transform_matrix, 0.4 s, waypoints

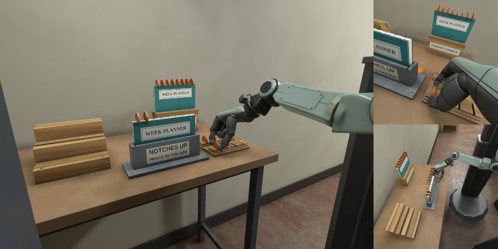R 124 -446 842, 41 -7 -91, -2 -100 7, 19, tips 19 28 148, 21 80 150, 8 53 87, -14 49 78. Base. Camera 556 127 1112, -45 -85 -27, -88 47 -1
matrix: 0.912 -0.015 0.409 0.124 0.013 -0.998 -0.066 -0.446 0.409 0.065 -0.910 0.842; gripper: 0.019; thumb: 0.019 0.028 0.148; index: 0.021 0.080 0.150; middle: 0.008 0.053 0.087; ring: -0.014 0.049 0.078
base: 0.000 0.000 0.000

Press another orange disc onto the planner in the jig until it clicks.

matrix: 0.911 -0.016 0.413 0.124 0.015 -0.997 -0.073 -0.446 0.413 0.073 -0.908 0.882; gripper: 0.004; thumb: 0.020 0.039 0.147; index: 0.021 0.072 0.148; middle: 0.008 0.053 0.081; ring: -0.014 0.049 0.072
base: 0.000 0.000 0.001
